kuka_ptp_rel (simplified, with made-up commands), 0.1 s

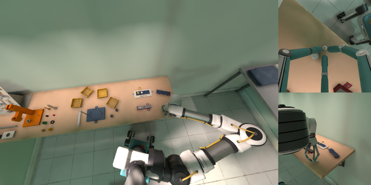R joints 121 55 -117 141 92 -75 -38, 436 -178 36, 0 0 -100, -50 87 0, 16, tips 0 -14 200, 12 7 200, -12 7 200. Torso joints 250. Base. Camera 151 5 952, 42 10 -90, 22 -98 -1

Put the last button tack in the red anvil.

GRIP(15.3)
